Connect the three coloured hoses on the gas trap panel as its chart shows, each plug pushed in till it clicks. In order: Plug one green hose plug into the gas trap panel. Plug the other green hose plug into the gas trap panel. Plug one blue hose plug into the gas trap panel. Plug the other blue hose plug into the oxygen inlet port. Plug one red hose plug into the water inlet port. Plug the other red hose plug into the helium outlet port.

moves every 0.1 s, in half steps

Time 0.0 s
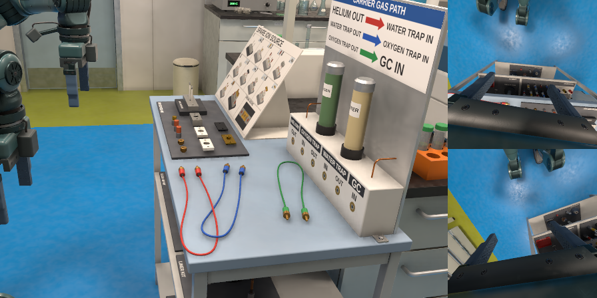C524 R418603409500600500492500600110e396559339 L420586499500600499492501600110e366543549

hold
B503502502
B510506509
B519512518
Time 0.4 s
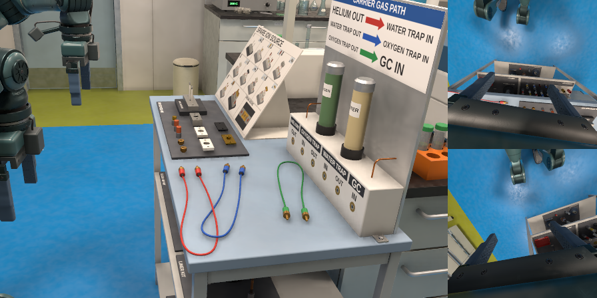C524 R420603411500600500491500600110e399559341 L421585501501600500491500600110e366543551

B528519526
B536525533
B542529539
B547533544
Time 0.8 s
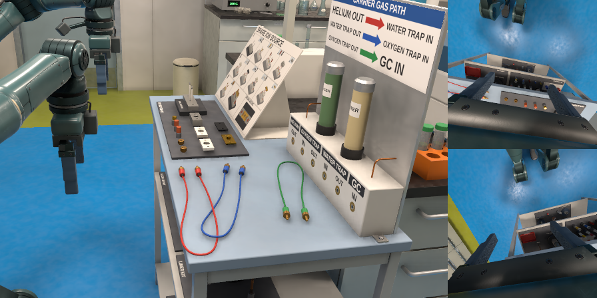C524 R436603433500600500481500598110e422559361 L428586523501600500481501598110e368543567

B550535547
B552536548
B552536548
B550535547
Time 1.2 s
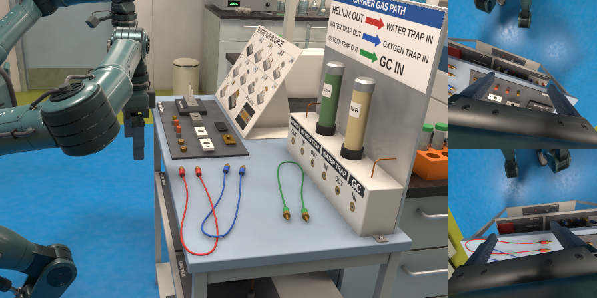C524 R459603474500600500465500594110e453559396 L436586561501600500465501594110e370543591

B547533545
B542530540
B536525534
B529519526
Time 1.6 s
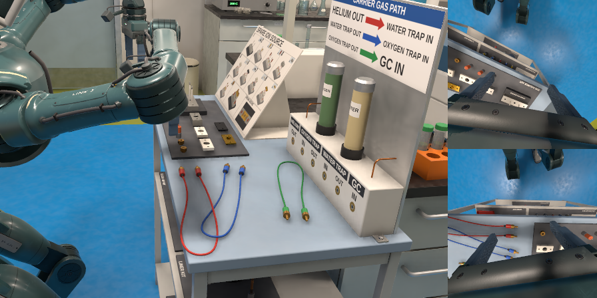C524 R470603505500600499454500589110e474559428 L437586588501600499454501589110e367543612

B520513519
B511508510
hold
hold
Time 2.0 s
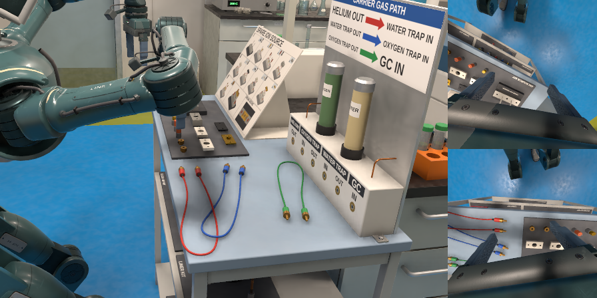C524 R472603512500600499452500588110e480559439 L437586595501600499452501588110e366543618

hold
hold
hold
R517502491498512496460
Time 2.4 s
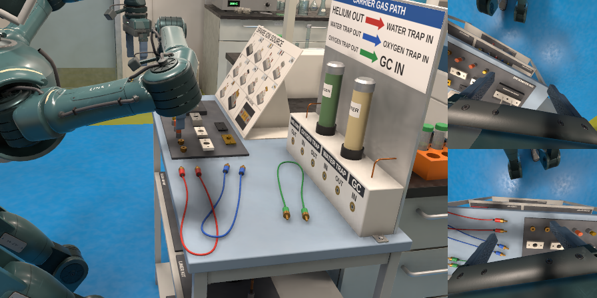C524 R472603511500600500453501588108e480559438 L437586594501600500452501588110e366543618

R539504477495526492460
R562508464493540486460
R579510452491552481460
R590512446490560479460
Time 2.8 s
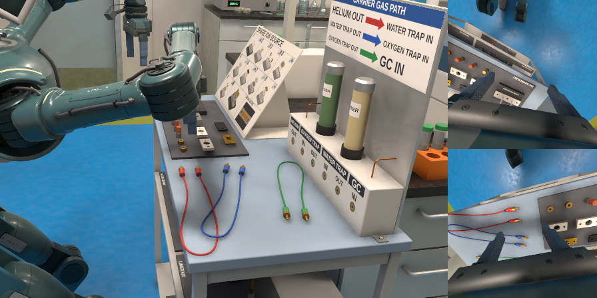C524 R487605502511599492486510599072e479559434 L437586594501600500452501588110e367543618

R596510443490564477460
R596510443488566477463e495496488
R594510441488566477500
R592510441488564477500
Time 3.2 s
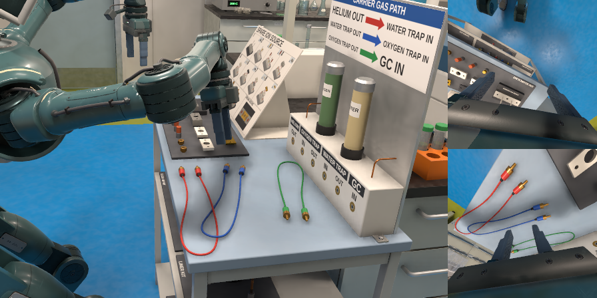C524 R505607491519596478531515594041e478559430 L437586594501600500452501588110e366543618

R592512441488564477500e501492510
R592512443488564477500e501486520
R590508444488564475500e506494528
R590510442488564475500
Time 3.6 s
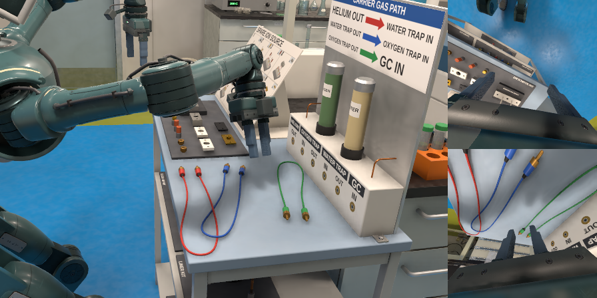C524 R528609476519588457579512560031e479558434 L437586594501600500452501588110e367543618

R588512444488564477500
R575512453490562479500
R558512462491554481500
R546520463493534486500
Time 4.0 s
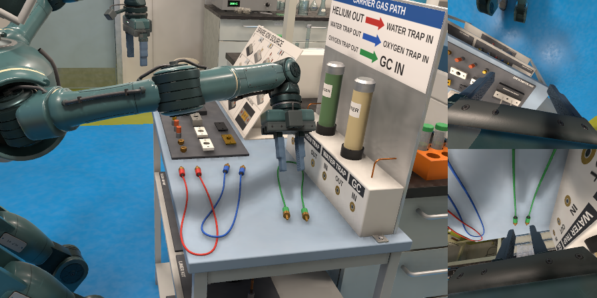C524 R543612465510582444598502520031e482562445 L437586594501600500452501588110e366543618

R538530463498514494500
R524536466500504498500
R510534475
R505524486
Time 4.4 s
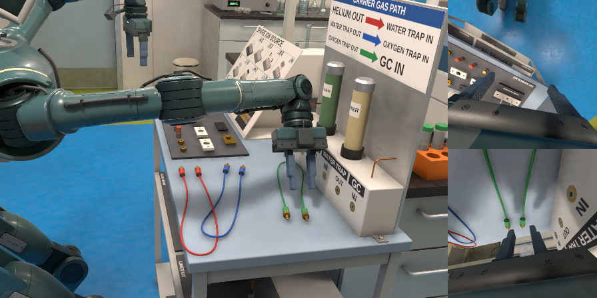C524 R548619458509582443599501516031e483567445 L437586594501600500452501588110e366543618

R502512494
R500506498
hold
hold
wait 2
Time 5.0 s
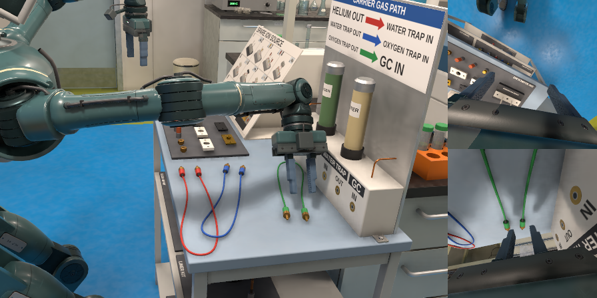C524 R548620458509582444599500517031e483567444 L437586594501600500452501588110e366543618

R501512490500504500500
R503524482500510498500
R502532478500510500500
R502532478500508500500
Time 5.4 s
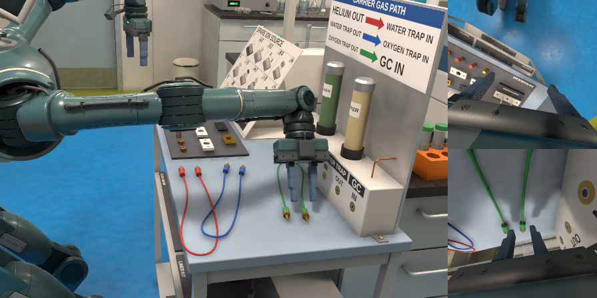C524 R548625455507582443599500512031e483570444 L437586594501600500452501588110e367543618

R501528482
R501522486
R501512492
hold
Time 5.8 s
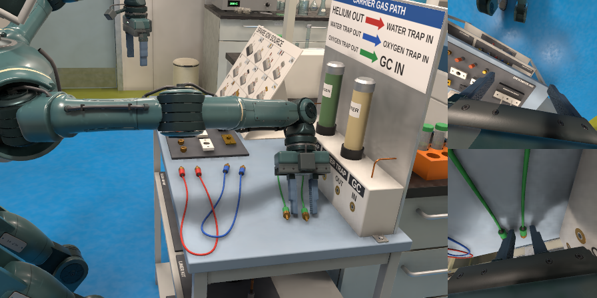C524 R548629452506582443600500510031e483572442 L437586594501600500452501588110e366543618

hold
R500502498500500500469
hold
hold
hold
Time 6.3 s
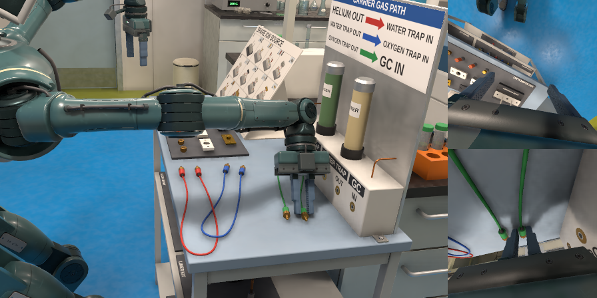C524 R548629451505582443600500510014e483572442 L437586594501600500452501588110e366543618

hold
hold
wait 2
R502478500
R500454502500498500500
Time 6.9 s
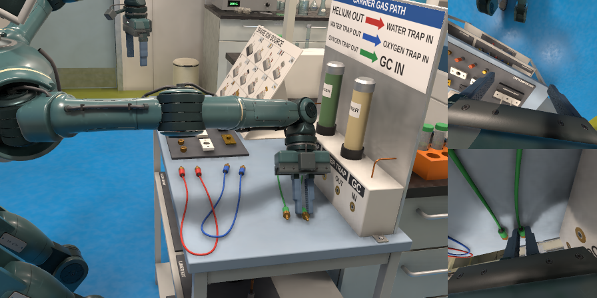C524 R548628451506582443600500510013e483571442 L437586594501600500452501588110e366543618

R493442515500490500500
R490448529500476500500
R491466537500454500500
R491486541500436502500
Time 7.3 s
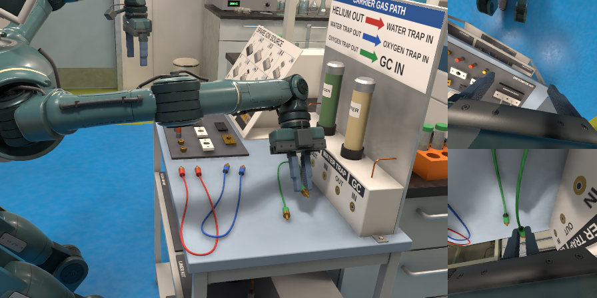C524 R547618456514582444597500523012e482565438 L437586594501600500452501588110e367543618

R489498547500428502500
R486502555502426500500e485486457
R482502559502426500500
R480504562500426502500
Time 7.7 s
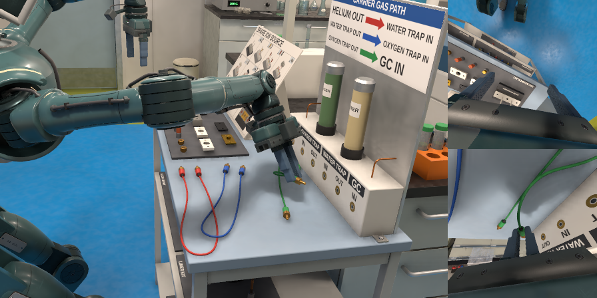C524 R544617469543582463565500576012e478562428 L437586594501600500452501588110e367543618

R482504563500426502500
R480504564502426502500
R478502560502426502500
R482502557500428502500
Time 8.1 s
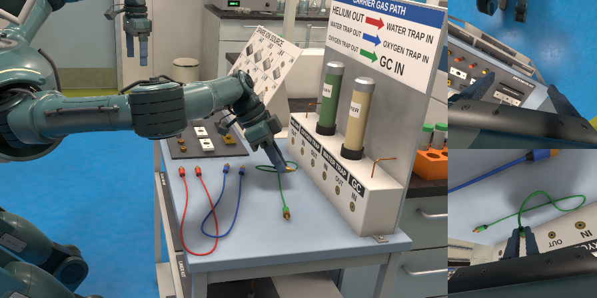C524 R539618483555583492513500599012e476564420 L437586594501600500452501588110e367543618

R494504553500440500500
R505506544502456500500e500500500
R524506530502476502500
R539506519
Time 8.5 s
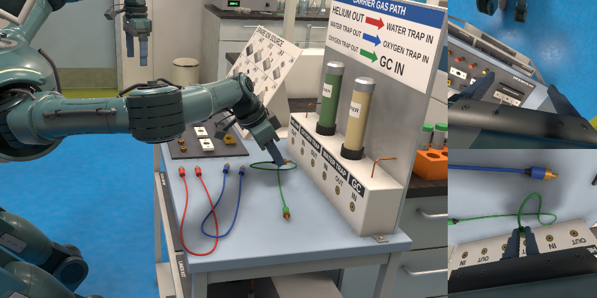C524 R540619492554583512479500598012e476564420 L437586594501600500452501588110e367543618

R533506510
R518502503
R508500499
hold
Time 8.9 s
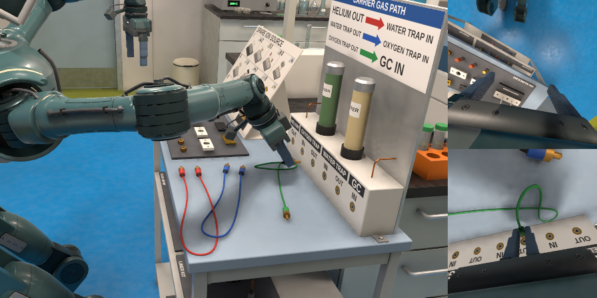C524 R545620493553584512479500598012e477565423 L437586594501600500452501588110e367543618

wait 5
R498500498
hold
hold
hold
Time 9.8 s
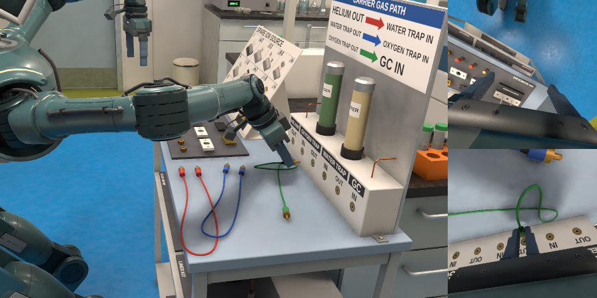C524 R545620493554584512479500598012e477565423 L437586594501600500452501588110e367543618

R512502499
R524502498500500498500
R526502500
R526500500
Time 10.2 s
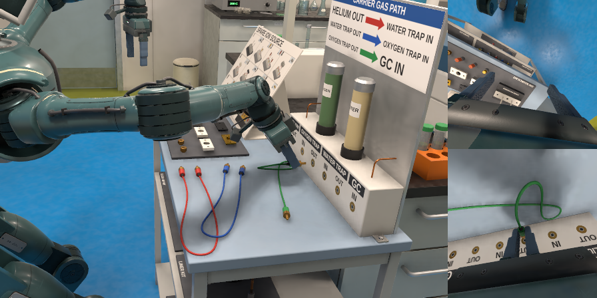C524 R548620493554583512479500598012e478565425 L437586594501600500452501588110e367543618

R522500500
R518502503
R518500505500500498500
R518498505500500496500
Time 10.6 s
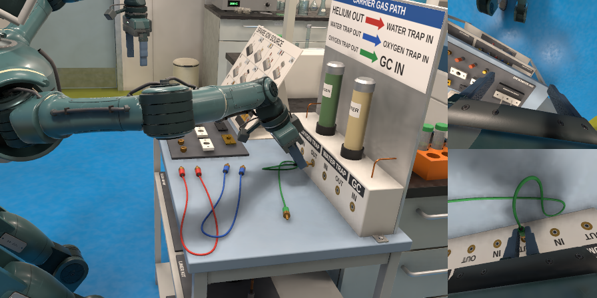C524 R553621493554583512479500598012e479566428 L437586594501600500452501588110e367543618

R526496504502500494500
R536496503503500490500
R544496505
R551498507505502486500
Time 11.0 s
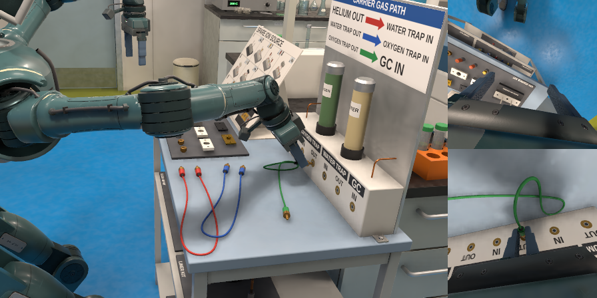C524 R553620493554583511479500598013e479566429 L436585594501600500452501588110e366543618

R538508503
hold
hold
R540508503
R544508503503500490500
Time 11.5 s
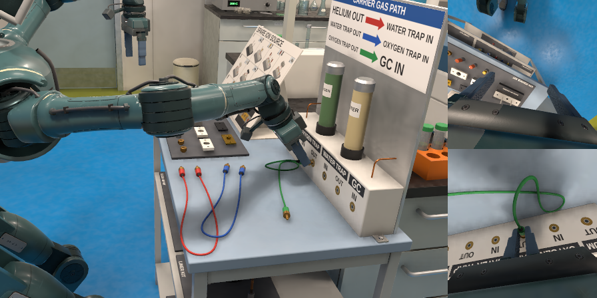C524 R555619494555582512479500598012e480566429 L436585594501600500452501588110e366543618

hold
hold
hold
R544508503
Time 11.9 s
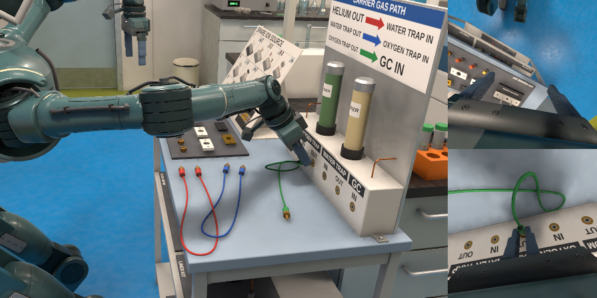C524 R556619494557581513479500598013e480566429 L436585594501600500452501588110e366543618

R536508502501502492500
hold
hold
hold
R518506499500500498500
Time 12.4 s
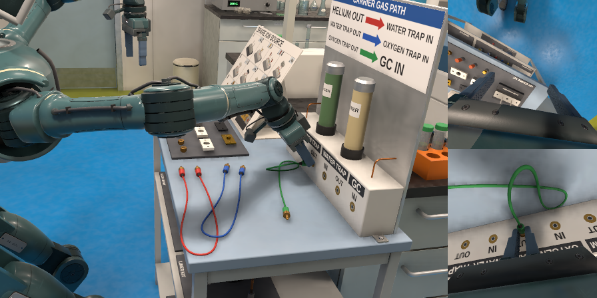C524 R558619494557581512479500598012e480567430 L436585594501600500452501588110e367543618

R508506499498500502500
R502508500498500504500
R496508498498500504500
hold
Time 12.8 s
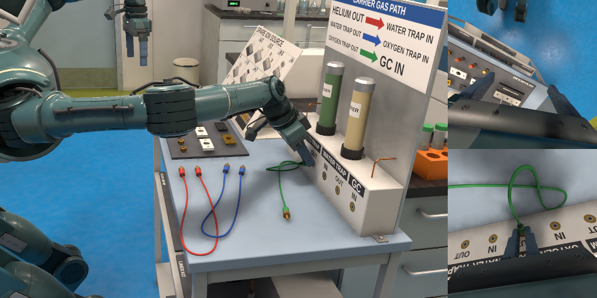C524 R558619494556582512479500598012e480566430 L437586594501600500452501588110e367543618

R496508498498500504519
hold
R498502500500500502500
hold
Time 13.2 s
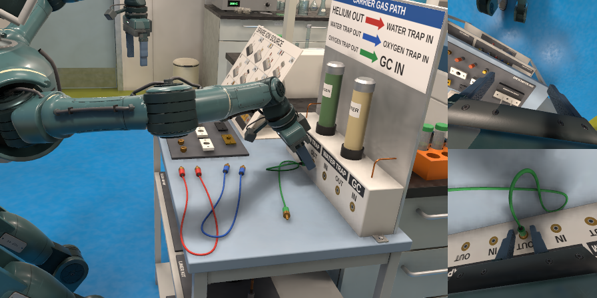C524 R557620494554583512479500598031e480566430 L437586594501600500452501588110e367543618

R498498498
R490482497
R477464494500502500500
R469458484500508500500
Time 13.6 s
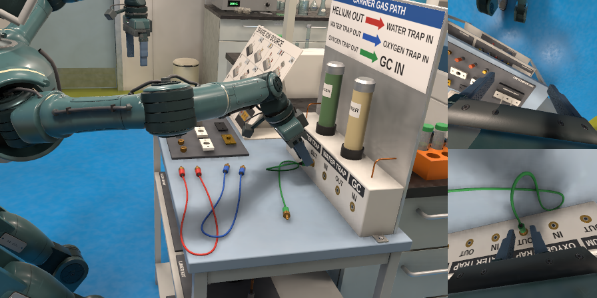C524 R554616493554583511479500598031e479565428 L437586594501600500452501588110e367543618

R468460476500518500500
R478476469500540500500e494476498
R486492469500558500500
R488502465498566500500
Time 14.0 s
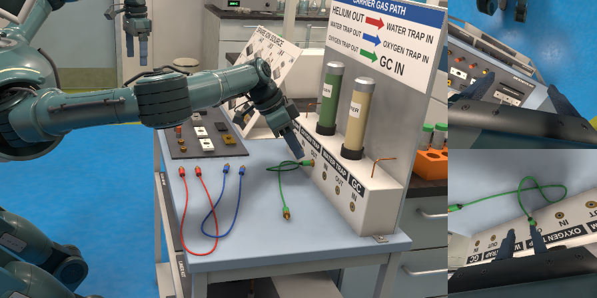C524 R550611488556583499501500600031e478560427 L437585594501600500452501588110e367543618

R487504459498570500500
R487504457500572500500
R485502457500572500500
R483504459498570500500
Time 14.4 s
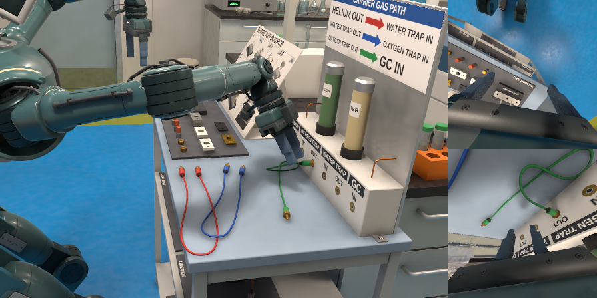C524 R546611478545583467558500581031e479559434 L437586594501600500452501588110e366543618

R481504461498570498500
R481504461500570500500
R481502461500570500500
R482504467500570500500
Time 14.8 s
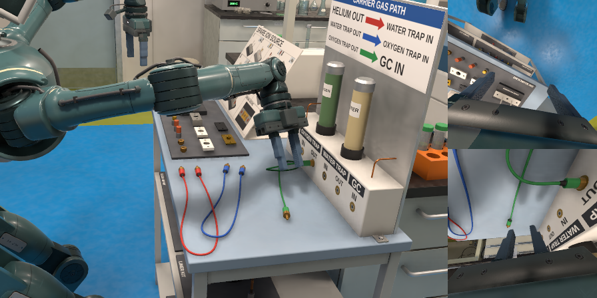C524 R542612469522582448592501540031e481561441 L437586594501600500452501588110e366543618

R484508473498564500500
R486518469498546500500e503510512
R489526463500528498500
R496532464500512498500
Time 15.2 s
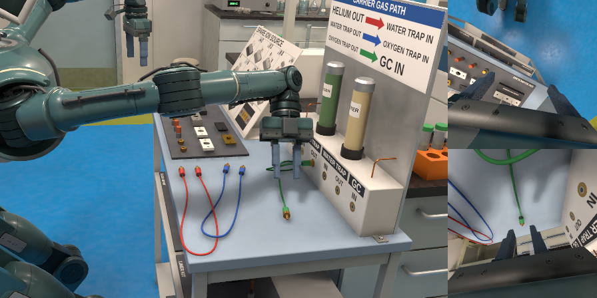C524 R539615462502582443600500504031e482563444 L437586594501600500452501588110e367543618

R500534472
R501526484
R501512492
R500504498
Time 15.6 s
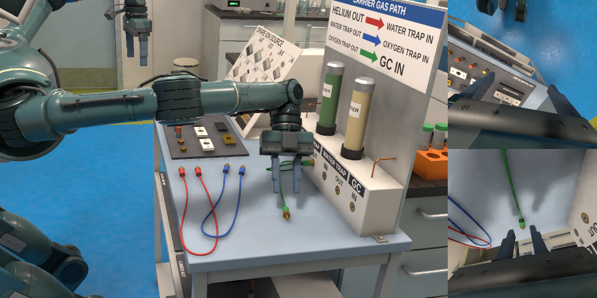C524 R539621458502582442600500503031e482565440 L437586594501600500452501588110e367543618

hold
R500500500
hold
hold
R501512492500502500493
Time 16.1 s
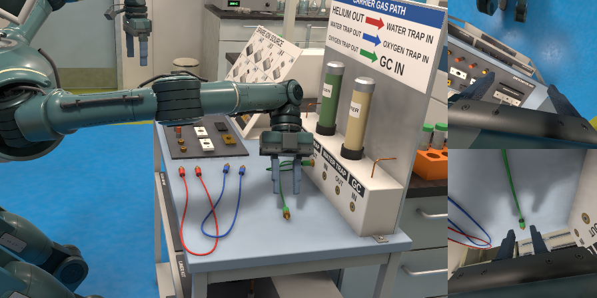C524 R539621458502582442600500503031e482565440 L437586594501600500452501588110e367543618

R501524484
R500530478
R498528478
R501524484
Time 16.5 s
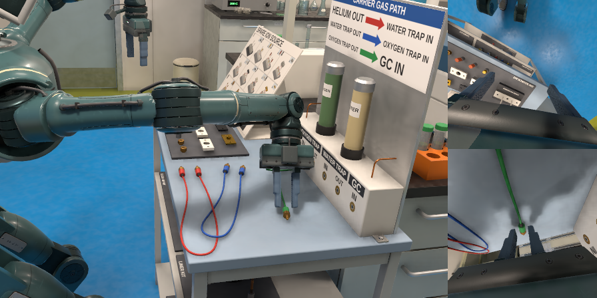C524 R539627453501582442600500502024e482568437 L437586594501600500452501588110e367543618

R501520488
R499512492
hold
hold
R500502500500500502476
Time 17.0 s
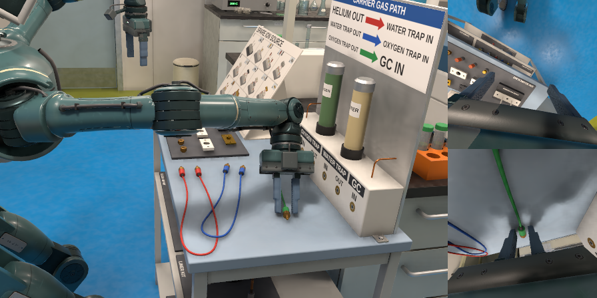C524 R539629452501582442600500502024e482569436 L437586594501600500452501588110e367543618

hold
R500502498500500500500
hold
hold
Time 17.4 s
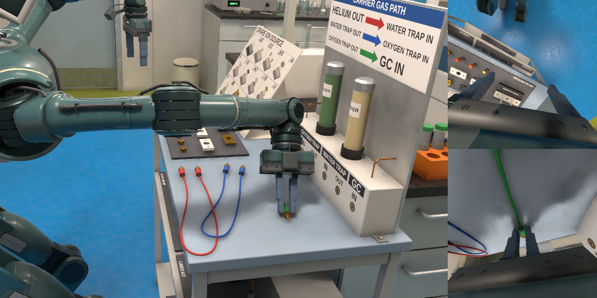C524 R539629452501582442600500502013e482569436 L437586594501600500452501588110e367543618

hold
R500478500
R500452498500498500500
R504442494500486500500
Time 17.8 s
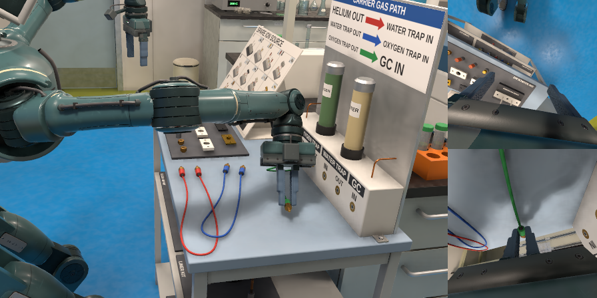C524 R539623451502582443600500504013e481567436 L437586594501600500452501588110e367543618

R509448487500470500500
R515468485500450500500
R517488485500434500500
R517498485500426502500
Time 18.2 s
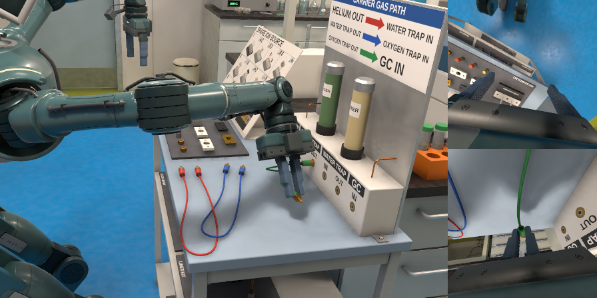C524 R542617448525582449589501545013e477563425 L437586594501600500452501588110e367543618

R517502485502424502500
R517502485502424500500e461508423
R515502487500426500500
R513502489500426502500
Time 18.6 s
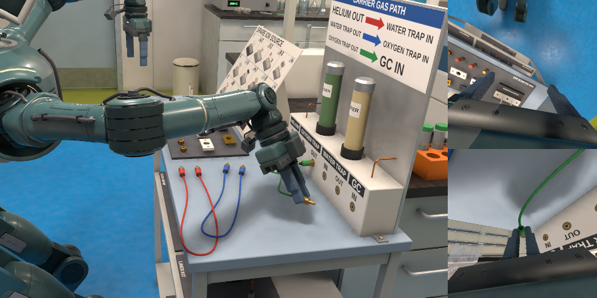C524 R545618445548583471550501586013e469565408 L437586594501600500452501588110e367543618

R513504487500424502500
R513502487502424500500
R511502491502426500500
R518504495500436500500
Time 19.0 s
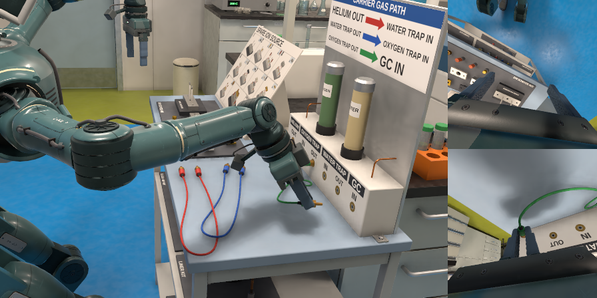C524 R548618443555583499502500600013e460572396 L437586594501600500452501588110e367543618

R526506498498452500500
R538506503498474500500
R545506509500490500500
R535506508
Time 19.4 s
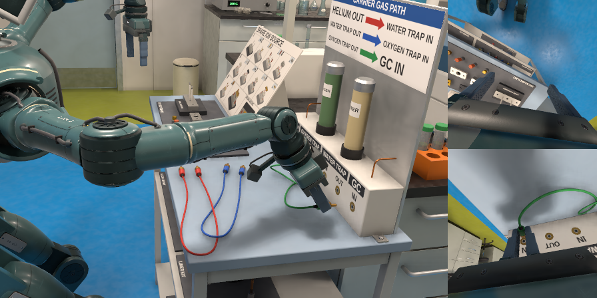C524 R557620444554583512479500598013e462572398 L437586594501600500452501588110e366543618

R518504505e513490515
R506500502e507492508
Re500494502
hold
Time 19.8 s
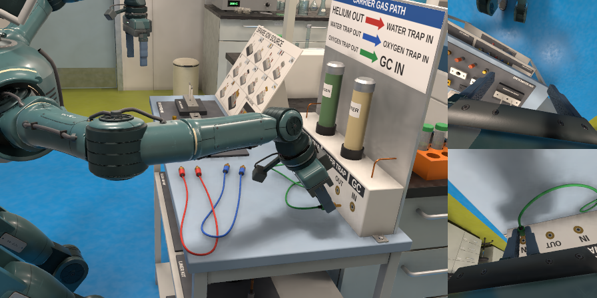C524 R558620444554583512479500598013e464571400 L437586594501600500452501588110e367543618

hold
hold
hold
R510502497
R520502495500498500500
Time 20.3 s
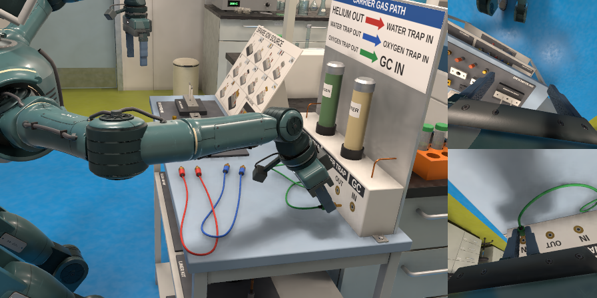C524 R559620444554583512479500598013e464570401 L437586594501600500452501588110e367543618

R524502496
R524502498
R520500501
R516500503
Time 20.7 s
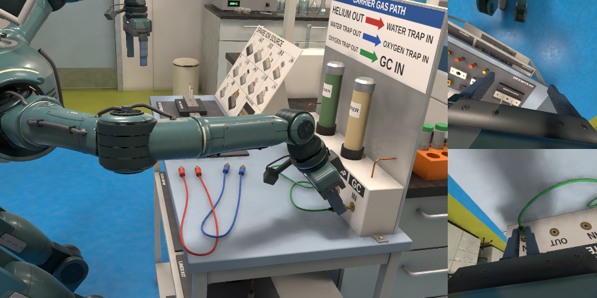C524 R564621444554583512478500598013e467570404 L437586594501600500452501588110e367543618

R516498505500500498500
R520500505500500496500
R526498506502500494500
R528498506501500492500
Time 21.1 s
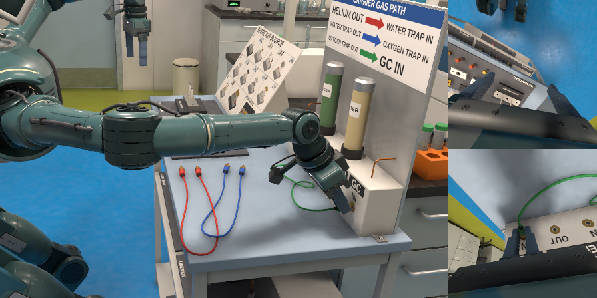C524 R566620444554583512478500598013e469570406 L437585594501600500452501588110e367543618

R533496508503500490500
R539496509503500488500
R539494509
hold
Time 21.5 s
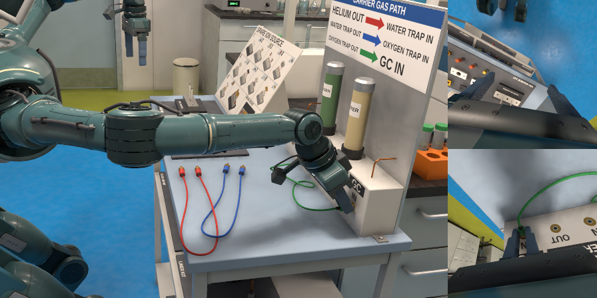C524 R567620444555583512478500598013e470570408 L436585594501600500452501588110e367543618

hold
R521496507501500492500
R510498503502500496500
R502500502500500498500
